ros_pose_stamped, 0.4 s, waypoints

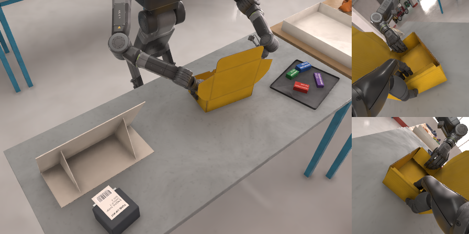R 485 -128 36, 0 3 -100, -3 100 3, 3, tips 16 40 122, 20 59 125, 6 57 124, -12 54 121, -27 55 109. L 510 110 53, 0 -14 -99, 7 99 -14, 44, tips 15 -18 125, 21 -75 125, 4 -78 125, -12 -73 121, -28 -75 109. Base. Camera 1361 -866 1117, -56 39 -73, 56 83 1
right_pose: {position: {x: 0.4854, y: -0.1278, z: 0.0357}, orientation: {x: -0.015, y: 1.000, z: 0.017, w: 0.000}}
right_gripper: {position: 0.0028}
right_thumb: {thumb_x: 0.0163, thumb_y: 0.0401, thumb_z: 0.1220}
right_index: {index_x: 0.0202, index_y: 0.0588, index_z: 0.1248}
right_middle: {middle_x: 0.0055, middle_y: 0.0571, middle_z: 0.1243}
right_ring: {ring_x: -0.0123, ring_y: 0.0544, ring_z: 0.1209}
right_little: {little_x: -0.0268, little_y: 0.0552, little_z: 0.1088}
left_pose: {position: {x: 0.5096, y: 0.1104, z: 0.0528}, orientation: {x: 0.034, y: 0.997, z: -0.069, w: 0.000}}
left_gripper: {position: 0.0438}
left_thumb: {thumb_x: 0.0147, thumb_y: -0.0176, thumb_z: 0.1245}
left_index: {index_x: 0.0207, index_y: -0.0746, index_z: 0.1253}
left_middle: {middle_x: 0.0040, middle_y: -0.0782, middle_z: 0.1249}
left_ring: {ring_x: -0.0125, ring_y: -0.0728, ring_z: 0.1214}
left_little: {little_x: -0.0276, little_y: -0.0750, little_z: 0.1090}
base: {forward: 0.0000, left: 0.0000, turn_left: 0.000}

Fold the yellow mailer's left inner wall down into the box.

right_pose: {position: {x: 0.4853, y: -0.1274, z: 0.0348}, orientation: {x: -0.015, y: 1.000, z: 0.017, w: 0.001}}
right_gripper: {position: 0.0000}
right_thumb: {thumb_x: 0.0198, thumb_y: 0.0721, thumb_z: 0.1031}
right_index: {index_x: 0.0198, index_y: 0.0366, index_z: 0.1147}
right_middle: {middle_x: 0.0054, middle_y: 0.0492, middle_z: 0.1209}
right_ring: {ring_x: -0.0108, ring_y: 0.0478, ring_z: 0.1182}
right_little: {little_x: -0.0268, little_y: 0.0558, little_z: 0.1088}
left_pose: {position: {x: 0.5094, y: 0.1103, z: 0.0499}, orientation: {x: 0.034, y: 0.997, z: -0.067, w: -0.001}}
left_gripper: {position: 0.0286}
left_thumb: {thumb_x: 0.0163, thumb_y: -0.0315, thumb_z: 0.1221}
left_index: {index_x: 0.0208, index_y: -0.0696, index_z: 0.1248}
left_middle: {middle_x: 0.0040, middle_y: -0.0761, middle_z: 0.1249}
left_ring: {ring_x: -0.0125, ring_y: -0.0725, ring_z: 0.1214}
left_little: {little_x: -0.0276, little_y: -0.0748, little_z: 0.1090}
